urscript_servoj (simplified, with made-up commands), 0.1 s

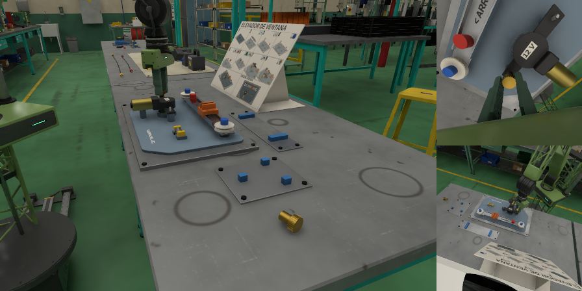R joints -19 28 120 0 33 18, 673 209 67, 0 0 -100, 2 -100 0, 23. Torso joints 561. Base. Camera 1150 -559 301, -32 85 -42, 94 35 -1
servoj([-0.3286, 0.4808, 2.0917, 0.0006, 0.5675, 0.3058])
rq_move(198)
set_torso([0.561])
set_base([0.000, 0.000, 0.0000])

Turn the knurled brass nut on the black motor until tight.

servoj([-0.3297, 0.4789, 2.0929, -0.0001, 0.5681, 0.6651])
rq_move(255)
set_base([0.000, 0.000, 0.0003])
